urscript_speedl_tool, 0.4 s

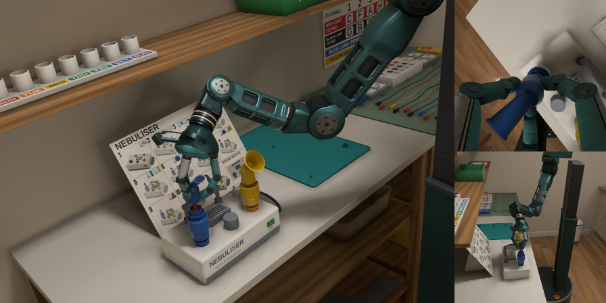R -159 599 953, -23 95 -22, 43 30 85, 29, tips 0 -23 151, 21 12 151, -19 11 151. Base. Camera 827, -6 47 88, 99 13 0

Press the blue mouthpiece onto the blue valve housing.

speedl(in_tool([-0.001, 0.004, 0.002, -0.20, -0.07, -0.08]), a=5)
rq_move(230)
set_thumb([0.000, 0.000, 0.000])
set_index([0.000, 0.000, 0.000])
set_middle([0.000, 0.000, 0.000])
set_base([0.000, 0.000, 0.000])
